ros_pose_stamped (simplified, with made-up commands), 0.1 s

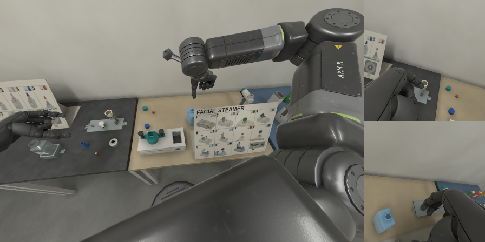R 413 -256 333, 0 1 -100, 56 -83 0, 55, tips 15 14 124, 24 85 126, 6 83 125, -10 40 66, -21 39 59. L 404 238 370, 18 -69 -70, -97 -25 0, 54, tips 16 0 125, 15 -93 126, 6 -44 74, -10 -40 66, -22 -39 59. Base. Head -23 54. Camera 59 -27 690, 53 -23 -81, -39 -92 0
right_pose: {position: {x: 0.4128, y: -0.2563, z: 0.3328}, orientation: {x: -0.956, y: -0.292, z: -0.003, w: 0.002}}
right_gripper: {position: 0.0552}
right_thumb: {thumb_x: 0.0151, thumb_y: 0.0135, thumb_z: 0.1243}
right_index: {index_x: 0.0238, index_y: 0.0846, index_z: 0.1258}
right_middle: {middle_x: 0.0060, middle_y: 0.0829, middle_z: 0.1249}
right_ring: {ring_x: -0.0099, ring_y: 0.0398, ring_z: 0.0658}
right_little: {little_x: -0.0211, little_y: 0.0388, little_z: 0.0593}
left_pose: {position: {x: 0.4042, y: 0.2380, z: 0.3695}, orientation: {x: 0.730, y: -0.564, z: 0.304, w: 0.237}}
left_gripper: {position: 0.0538}
left_thumb: {thumb_x: 0.0155, thumb_y: 0.0003, thumb_z: 0.1246}
left_index: {index_x: 0.0152, index_y: -0.0934, index_z: 0.1256}
left_middle: {middle_x: 0.0062, middle_y: -0.0437, middle_z: 0.0738}
left_ring: {ring_x: -0.0102, ring_y: -0.0401, ring_z: 0.0660}
left_little: {little_x: -0.0218, little_y: -0.0393, little_z: 0.0591}
base: {forward: 0.0000, left: 0.0000, turn_left: 0.000}
head: {pan: -0.400, tilt: 0.948}

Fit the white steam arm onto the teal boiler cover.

right_pose: {position: {x: 0.4136, y: -0.3156, z: 0.3327}, orientation: {x: -0.970, y: -0.244, z: -0.001, w: 0.000}}
right_gripper: {position: 0.0615}
right_thumb: {thumb_x: 0.0151, thumb_y: 0.0084, thumb_z: 0.1246}
right_index: {index_x: 0.0238, index_y: 0.0855, index_z: 0.1258}
right_middle: {middle_x: 0.0060, middle_y: 0.0850, middle_z: 0.1254}
right_ring: {ring_x: -0.0100, ring_y: 0.0400, ring_z: 0.0658}
right_little: {little_x: -0.0209, little_y: 0.0397, little_z: 0.0597}
left_pose: {position: {x: 0.4040, y: 0.2376, z: 0.3693}, orientation: {x: 0.730, y: -0.564, z: 0.304, w: 0.237}}
left_gripper: {position: 0.0542}
left_thumb: {thumb_x: 0.0155, thumb_y: 0.0005, thumb_z: 0.1246}
left_index: {index_x: 0.0152, index_y: -0.0932, index_z: 0.1256}
left_middle: {middle_x: 0.0062, middle_y: -0.0437, middle_z: 0.0740}
left_ring: {ring_x: -0.0102, ring_y: -0.0401, ring_z: 0.0655}
left_little: {little_x: -0.0216, little_y: -0.0393, little_z: 0.0591}
base: {forward: 0.0001, left: -0.0002, turn_left: 0.000}
head: {pan: -0.400, tilt: 0.947}
